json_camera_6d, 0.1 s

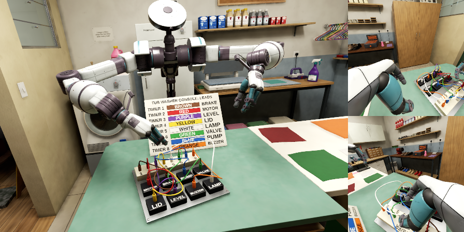R -59 102 808, 58 58 58, 55 25 -80, 27, tips 22 24 152, 22 89 154, 8 55 91. L 292 -43 827, -43 87 25, -11 -33 94, 34, tips 21 -20 154, 21 -96 155, 9 -54 93. Base. Camera 536, -7 -93 -35
{"right": {"position": [-0.059, 0.102, 0.808], "rotation": [0.602, -0.778, 0.179, 0.553, 0.245, -0.797], "gripper": 0.027, "thumb": [0.022, 0.024, 0.152], "index": [0.022, 0.089, 0.154], "middle": [0.008, 0.055, 0.091]}, "left": {"position": [0.292, -0.043, 0.827], "rotation": [-0.896, -0.375, -0.239, -0.112, -0.329, 0.938], "gripper": 0.034, "thumb": [0.021, -0.020, 0.154], "index": [0.021, -0.096, 0.155], "middle": [0.009, -0.054, 0.093]}, "base": [0.000, 0.000, 0.000]}

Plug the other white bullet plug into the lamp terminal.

{"right": {"position": [-0.093, 0.054, 0.806], "rotation": [0.637, -0.756, 0.150, 0.509, 0.267, -0.818], "gripper": 0.033, "thumb": [0.021, 0.020, 0.153], "index": [0.022, 0.096, 0.155], "middle": [0.009, 0.055, 0.093]}, "left": {"position": [0.291, -0.043, 0.828], "rotation": [-0.896, -0.374, -0.239, -0.112, -0.331, 0.937], "gripper": 0.035, "thumb": [0.021, -0.020, 0.154], "index": [0.022, -0.096, 0.155], "middle": [0.009, -0.054, 0.093]}, "base": [0.000, 0.000, 0.000]}
